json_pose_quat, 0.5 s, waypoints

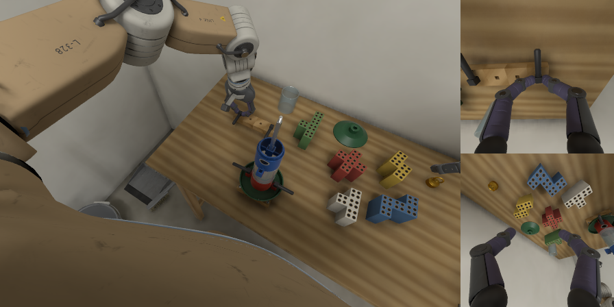R 423 -298 231, 26 23 -94, -65 76 0, 74, tips 0 -45 146, 0 45 146. L 531 181 38, 16 -1 -99, 11 99 0, 7, tips 0 15 146, 0 -9 146. Base. Head 23 60. Camera 80 25 591, 46 20 -87, 39 -92 0
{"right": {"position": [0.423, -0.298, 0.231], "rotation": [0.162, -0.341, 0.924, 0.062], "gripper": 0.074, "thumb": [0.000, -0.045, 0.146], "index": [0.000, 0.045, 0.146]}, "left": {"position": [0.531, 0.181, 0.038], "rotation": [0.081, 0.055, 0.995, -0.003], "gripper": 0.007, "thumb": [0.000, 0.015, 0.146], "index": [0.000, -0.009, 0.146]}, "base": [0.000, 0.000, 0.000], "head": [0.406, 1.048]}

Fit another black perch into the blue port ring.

{"right": {"position": [0.424, -0.298, 0.231], "rotation": [0.163, -0.342, 0.923, 0.061], "thumb": [0.000, -0.046, 0.146]}, "left": {"position": [0.526, 0.185, 0.070], "gripper": 0.000, "thumb": [0.000, 0.007, 0.144], "index": [0.000, 0.003, 0.141]}}
